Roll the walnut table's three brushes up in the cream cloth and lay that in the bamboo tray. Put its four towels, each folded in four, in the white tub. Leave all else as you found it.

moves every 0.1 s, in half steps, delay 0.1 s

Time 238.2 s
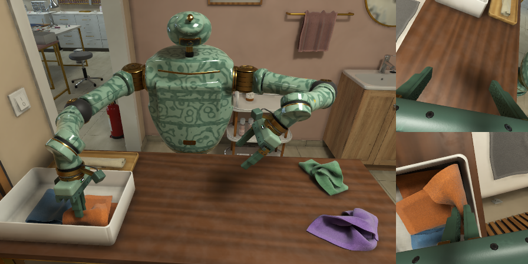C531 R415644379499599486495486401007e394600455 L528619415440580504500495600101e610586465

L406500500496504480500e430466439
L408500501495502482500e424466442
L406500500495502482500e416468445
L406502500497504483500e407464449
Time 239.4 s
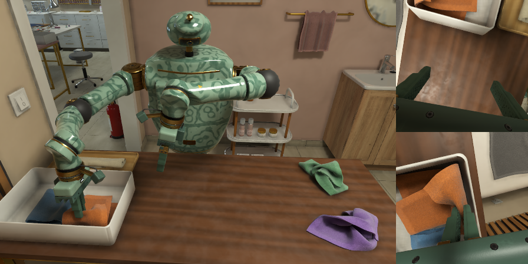C531 R416644379499599486495486401007e394600455 L467620413480598502506500600107e545569442

L407498499495504482500
L414498498495504482500e360530540
L446498500
L481502502499500497500
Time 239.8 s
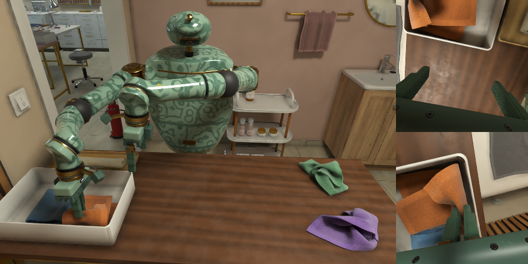C531 R415644379500599486495486401007e394600455 L450620413491600501509500600110e518573448

hold
hold
R499500502
hold
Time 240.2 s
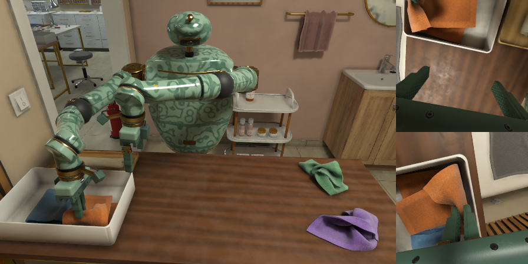C531 R416644379499599486495486401007e394600455 L450620413491600500509501600110e518573448

hold
R502492505 L509498500
R504466533504500500500 L538498499
R505440558509500500500 L572500500501500503500
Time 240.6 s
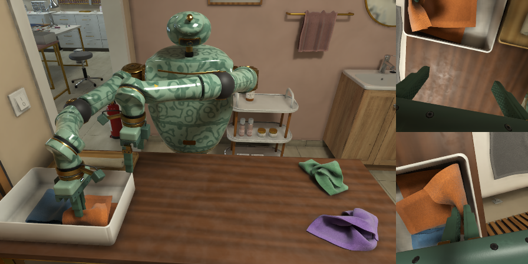C531 R415642381499599487495487401007e392599456 L453620412491600500509501600110e522572447

R507430563507500499500 L591500500500498504500
R507434555504500500500 L593500501
R505438549 L589500500501500503500
R503440548 L589500500
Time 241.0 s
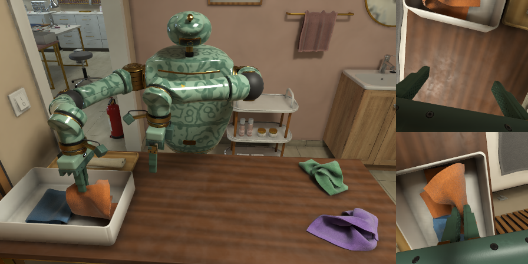C531 R416628393499600491495490401007e384591461 L472620412488599500508501600110e545571441

R504436546501510498500 L592500499503498504500
R505434545501520498500 L591500500
R504432542501522498500 L591500500e589500510
R505436540502524496500 L591500500502498501500e584498515
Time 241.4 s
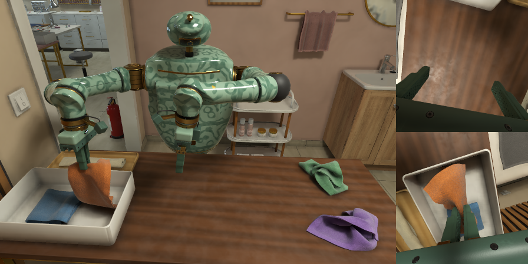C531 R417615402499600490484490402007e379582465 L492621412486599500507501600110e565572442

R503446530500528496500 L590500498501498503500
R503456517499532497500 L590502498501500503500
R504462511499532497500 L590502498501500503500
R505464509501532498500 L589500500
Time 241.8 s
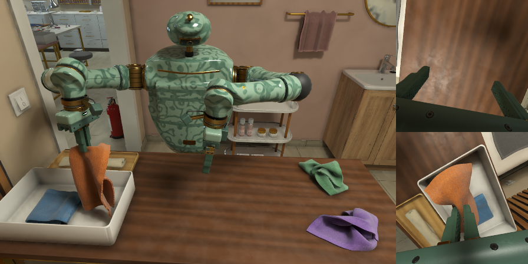C531 R417605407499599490463490408007e378574468 L511621412484599500506501600110e583574447

R504464511502534496500 L591500500502498501500
R504464511500534496500 L589500500501498503500
R504464511499534497500 L581506498
R504464511499532497500 L574510499501500503496
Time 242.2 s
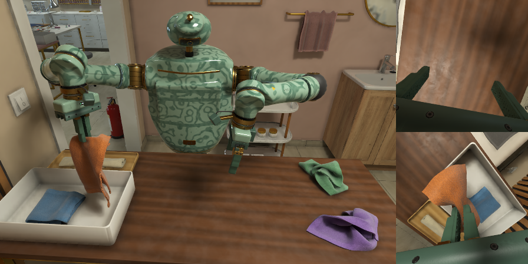C531 R418598409499599490441492420007e379567470 L530622412482598500505501600110e598577455

R502464510499532497500 L570510499503500504500
R505466509499534497500 L570510499502500505497
R523478507499534497500 L570510499500500504500
R540490504500534496500 L572510498500500504500
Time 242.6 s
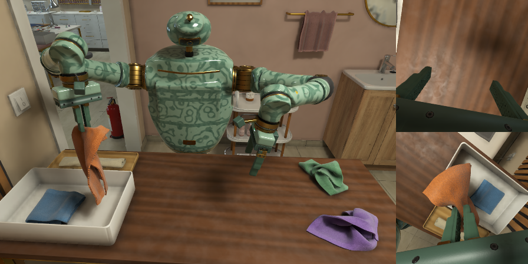C531 R420591411499599489423492437007e381561472 L545624412478598501506500600104e607581462

R548498502500534496500 L572512498
R549498500500536496500 L571512497501500503496
R548498502499536497500 L570510499500500504500
R548496502499536497500 L565508499500500504500
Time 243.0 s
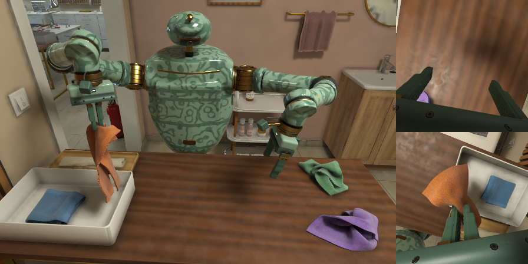C531 R430591411499599489409495459007e386557470 L560627411475597501506500600100e614585470

R550498502500534496500 L542504501
R548498502500534496500
R547498501500534496500 L500500500
R547498501500536496500
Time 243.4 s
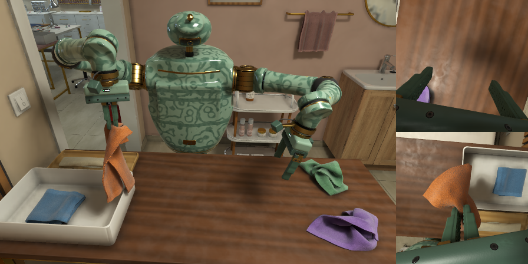C531 R441591411499599490401497483007e393552468 L565627411474597501506500600100e616586473

R550496502500536496500e532486489
R547502503500532496500
R533526505505520498500
R518552504510508498500
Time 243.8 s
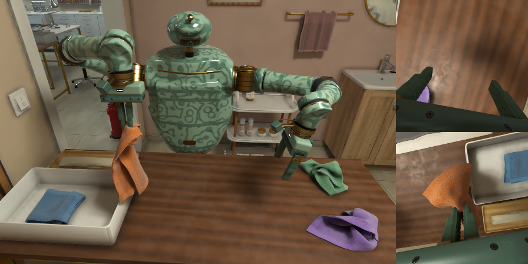C531 R450593412499600491400499505007e399550465 L566627411474597501506500600100e616586472

R511566505514502498500
R511566505514500498500
R509558504
R509548504
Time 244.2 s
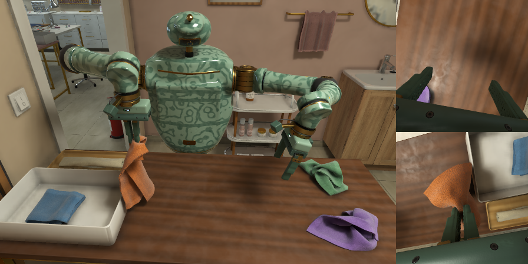C531 R453607412499600500400499505007e399557461 L565628411474597501506500600100e616586472

R516536504500500496500
R529526501499500493500
R545520500498502490500
R555518502499502488500
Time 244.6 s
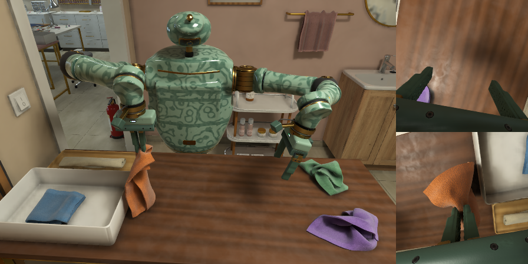C531 R459613413504600500400504505007e400560458 L565627411474597501506500600100e616586472

R557518502499500488500
R557522502499500488500
R562526501500500487500
R564532502498500486500
